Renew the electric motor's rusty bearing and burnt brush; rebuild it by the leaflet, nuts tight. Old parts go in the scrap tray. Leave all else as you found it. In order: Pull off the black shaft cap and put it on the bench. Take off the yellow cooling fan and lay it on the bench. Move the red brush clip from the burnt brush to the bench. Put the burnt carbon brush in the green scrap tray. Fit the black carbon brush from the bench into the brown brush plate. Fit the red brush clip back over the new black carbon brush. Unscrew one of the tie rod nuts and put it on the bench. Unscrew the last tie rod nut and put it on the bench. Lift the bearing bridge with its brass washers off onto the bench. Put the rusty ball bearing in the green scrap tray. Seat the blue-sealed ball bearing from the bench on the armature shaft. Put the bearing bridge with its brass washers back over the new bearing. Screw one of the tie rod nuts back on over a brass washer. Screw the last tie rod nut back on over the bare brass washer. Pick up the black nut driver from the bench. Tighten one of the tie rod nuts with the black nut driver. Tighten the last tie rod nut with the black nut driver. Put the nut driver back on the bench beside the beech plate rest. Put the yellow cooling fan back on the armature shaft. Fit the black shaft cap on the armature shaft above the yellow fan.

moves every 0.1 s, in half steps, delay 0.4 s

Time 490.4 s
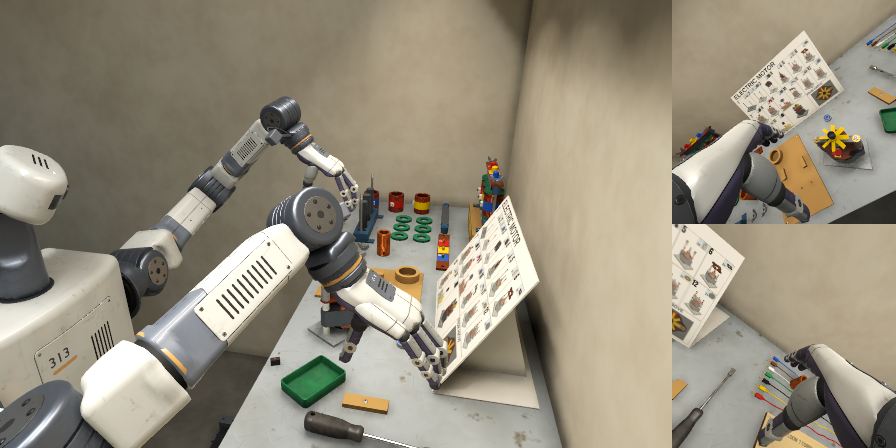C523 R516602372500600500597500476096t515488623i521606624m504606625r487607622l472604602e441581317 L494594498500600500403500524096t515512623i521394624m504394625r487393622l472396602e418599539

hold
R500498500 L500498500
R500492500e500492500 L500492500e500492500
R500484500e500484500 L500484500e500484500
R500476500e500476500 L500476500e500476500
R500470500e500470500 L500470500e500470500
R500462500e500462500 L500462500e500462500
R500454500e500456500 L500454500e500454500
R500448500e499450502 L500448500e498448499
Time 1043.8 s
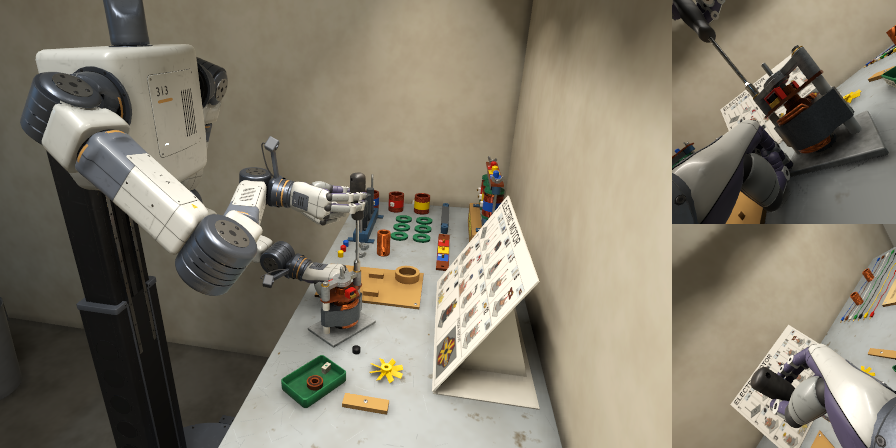C523 R511584482593511536535507407025t515524624i523564626m505565626r490543556l478541551e454581409 L507658491558577474430564531000t521456580i518454624m506456574r490459566l478461560e393612546

R507506498501490503500t505540484i498480493m500475487e481514482 Li503513494
R508504497503480503500t505536486i498482493m500477488e467518464
R508500495502484501500t504533488i498483494m500478489e471516470 Li503514494
R507496498t504532489i498485495m500479490e483512489
R507488503t503531490i498486495m499480490e489512500
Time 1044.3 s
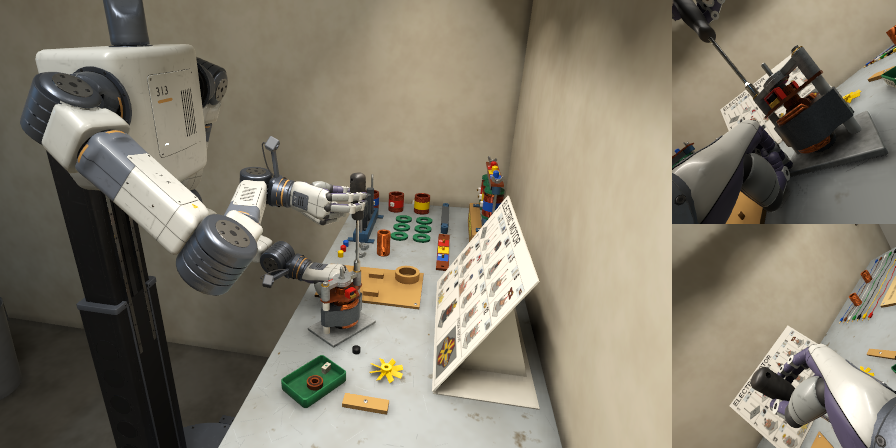C523 R511584482592512538537507408025t515524624i523564626m505565626r490543556l478541551e453582408 L507658491558577474430564531000t521456580i517453624m506456574r490459566l478461560e393612546

R505484504502496501500t504530491i499487496m502481491e488512498 Li502512495
R506486500502482501500t504529491e472510472
R508496495502466501500i498488496m500483492e461496438
R511502489500452500500t502529491 Li501512495
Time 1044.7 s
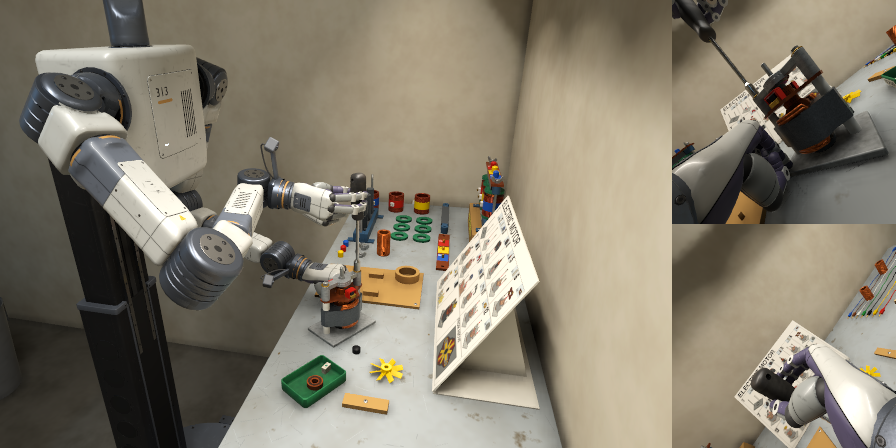C523 R511583482589512544544507410026t514523625i524563626m504564626r490543556l478541551e449585404 L507658491558577474430564531000t521456580i517454624m506456574r490459566l478461560e393612546

R512502490500442500500 Li500512495
R514502492500436500500e471422397 Li501511495
R513502494500432500500e476410405
R515502495500430500500e478416423
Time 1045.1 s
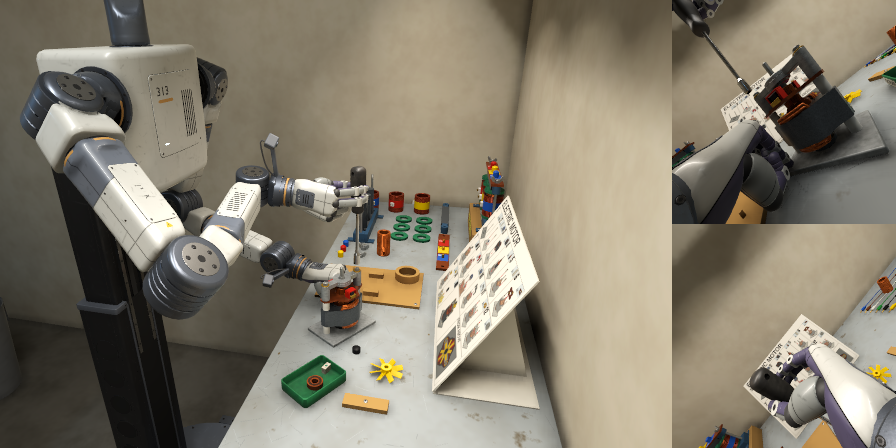C523 R511581482578512561561508421026t516522625i524563626m507563626r490543556l478541551e443584394 L507658491558577474430564531000t521456580i518453624m506456574r490459566l478461560e393612546

R515502495501430503500t501528492i499489497e485428445
R517500494502430501500e493444467 Li500511495
R516502497500430500500
R518508498497430501500
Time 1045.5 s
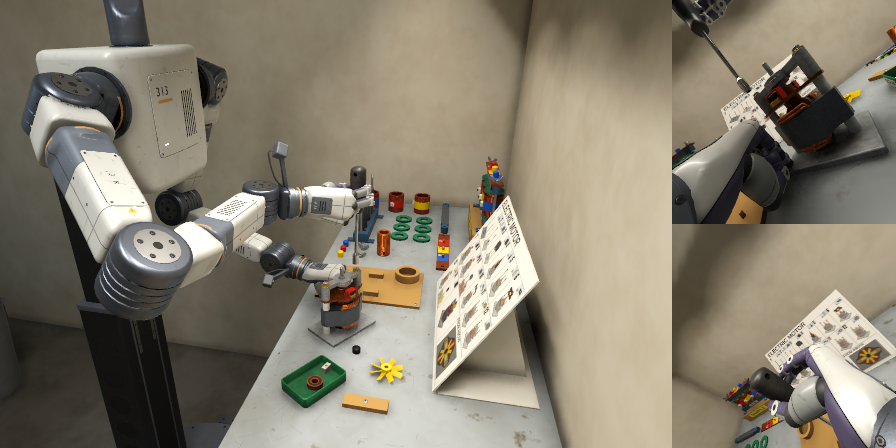C523 R512581483543511590590507456026t516522625i524563626m507563625r490543556l478541551e438568376 L507658491558577474430564531000t521456580i519453624m506456574r490459566l478461560e393613546

R516510497497432503500 Li497510495
R516506497497432501500m499484493
R515500501500432500500 Li495509495
R513500505502432501500e573512577 L492536499
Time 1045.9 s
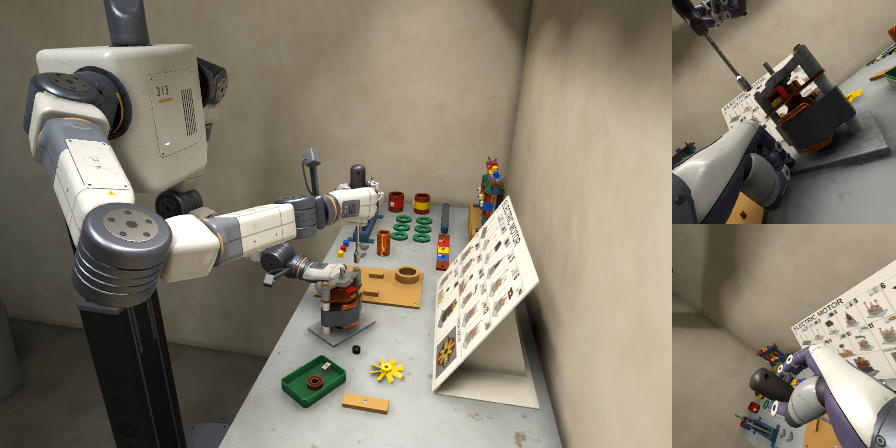C523 R512581483496511599600507503026t516522625i525563626m507563625r490543556l478541551e436566374 L507658491559577474430564531000t521456580i523454624m506456574r490459566l478461560e393612546

R512500507499432502500e584498590 L491534501i494507496
R511502506499434502500e585492603 Li494508496
R511502506500440500500e577480606 Li494507496
R509504505500450500500 Li500510495
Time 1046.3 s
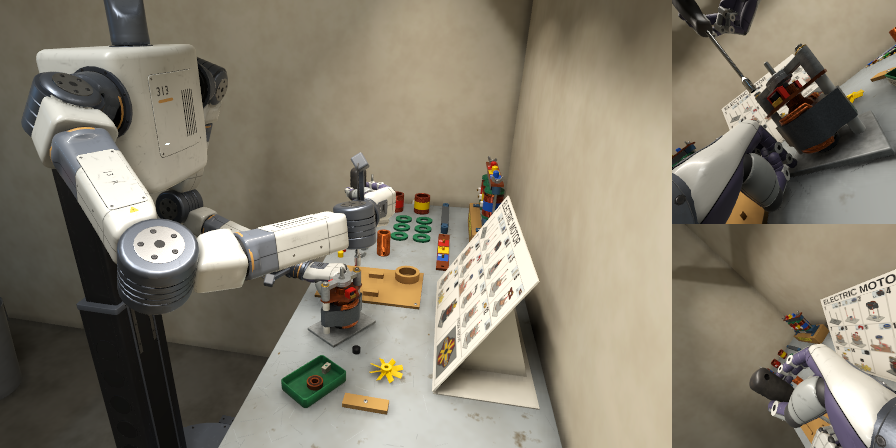C523 R513581483451511587587508548026t516522625i525563626m507563625r490543556l478541551e446573387 L508658491559577474430564530000t521457580i525456624m506456574r490459566l478461560e393612546

R508504507500458500500
R509502505499464502500 L500532506i502511495
R507502505499468502500 Li501511495
R506502502500480500500
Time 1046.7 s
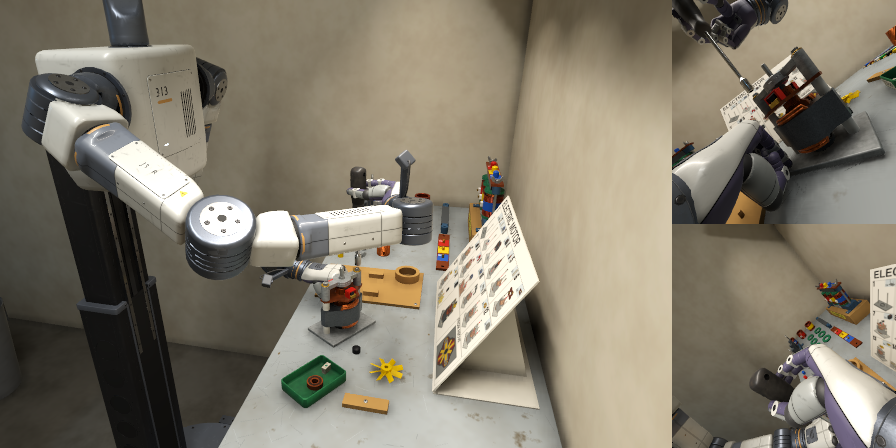C523 R513581483421511560561507579026t516522625i525563626m507563626r490543556l478541551e461569407 L506658490558577474429564531000t521456580i517451625m506456574r490459566l478461560e392612546

hold
R505504498498498499500 Li501511496
Li502512495
hold
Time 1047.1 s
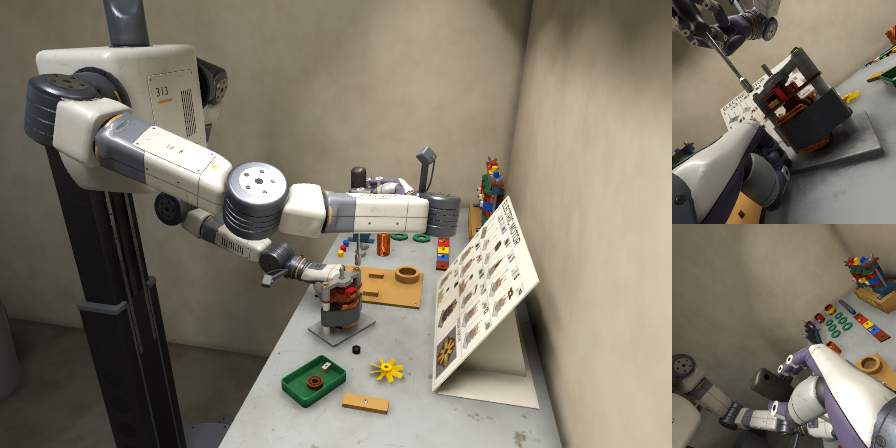C523 R513581484410511541542508590026t516522625i525563626m507563626r490543556l478541551e469563423 L506658490558577474430564531000t521456580i517451625m506456574r490459566l478461560e392612546

L502532507i503515494
R507508498 Li503514494
R505510498 Li503515494
R505510498t503529492 Li502513495
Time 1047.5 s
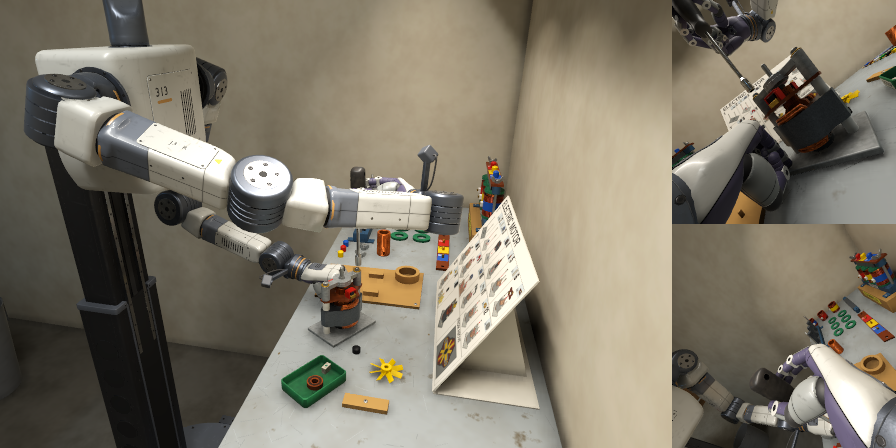C523 R513581483409512540541508591026t516522625i525563626m507563626r490543556l478541551e470562424 L506658490558577474430564531000t521456580i517451625m506456574r490459566l478461560e392612546

R505508498 L500534506
R504508500502502501500
R504508501502504501500 Li502510496
Li501510496
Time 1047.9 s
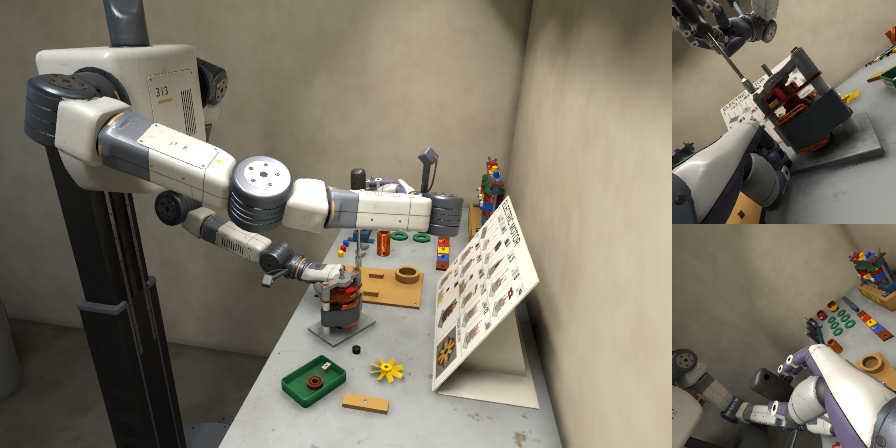C523 R513582483409511541542508591026t516522625i525563626m507563626r490543556l478541551e470563424 L506658490558577474430564531000t521456580i517452624m506456574r490459566l478461560e393612546

R506504500499504502500
R504504500
R503504497500504500500
R506504496500504500500
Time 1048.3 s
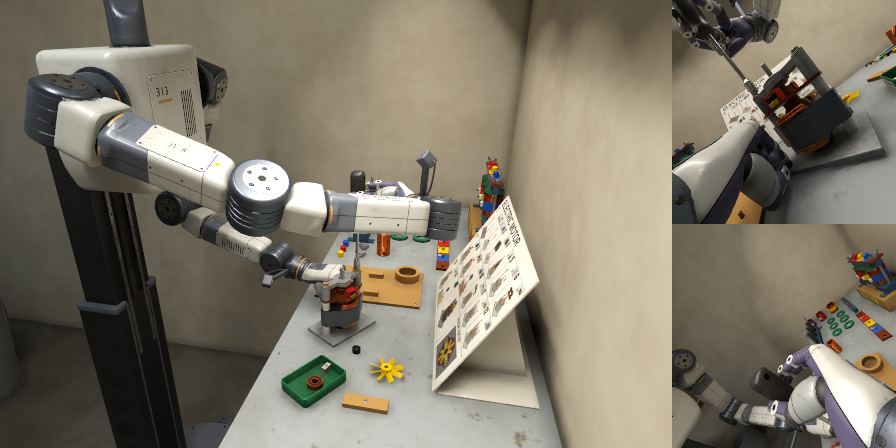C523 R512583483410511542543507590026t517522625i525563626m507563626r490543556l478541551e469564423 L507658490558577474430564531000t521456580i517453624m506456574r490459566l478461560e393612546

R510504497500504500500
R510504502500504500500
R507504503499504502500 Li501510496
R503506503499504502500
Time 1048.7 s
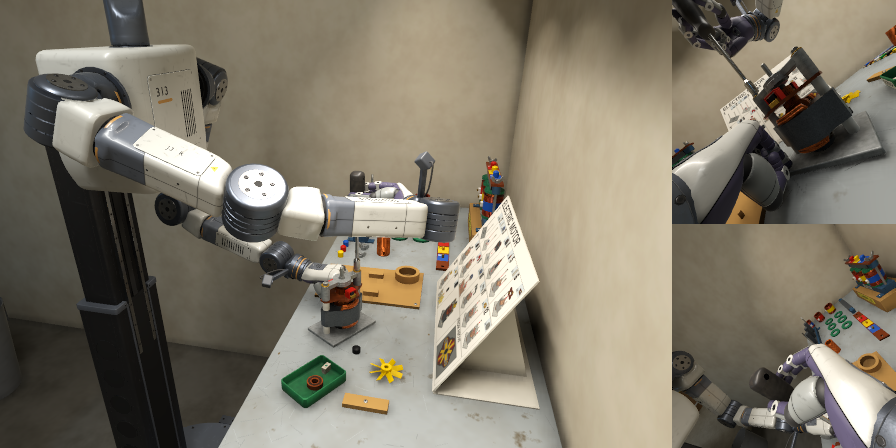C523 R512583482411511545546507589026t517522625i525563626m507563626r490543556l478541551e468565420 L506658490558577474430564531000t521456580i517452624m506456574r490459566l478461560e393612546

R502506501500504500500
R503506499500504500500
R505506498
R508508497499504502500
